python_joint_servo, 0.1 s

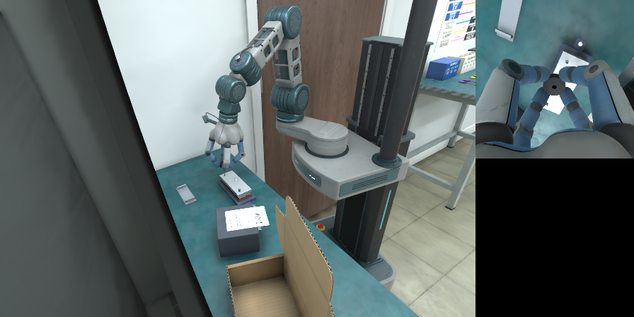R joints 63 -91 2 126 10 43 -148, 448 -32 912, 19 -4 -98, -96 20 -19, 26, tips 0 -22 157, 21 0 157, 0 23 157, -24 0 157. Torso joints 543. Base. Camera 605 732 1405, -22 -82 -52, -95 31 -9
arm.servo_j([1.105, -1.596, 0.038, 2.192, 0.172, 0.758, -2.575])
arm.gripper.move(0.026)
arm.move_thumb(0.000, -0.022, 0.157)
arm.move_index(0.021, 0.000, 0.157)
arm.move_middle(0.000, 0.023, 0.157)
arm.move_ring(-0.024, 0.000, 0.157)
torso.move(0.543)
base.move(0.000, 0.000, 0.000)

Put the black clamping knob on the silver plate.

arm.servo_j([1.071, -1.522, 0.107, 2.136, 0.018, 0.885, -2.633])
arm.gripper.move(0.011)
arm.move_thumb(0.000, -0.013, 0.153)
arm.move_index(0.006, 0.000, 0.150)
arm.move_middle(0.000, 0.009, 0.150)
arm.move_ring(-0.010, 0.000, 0.151)
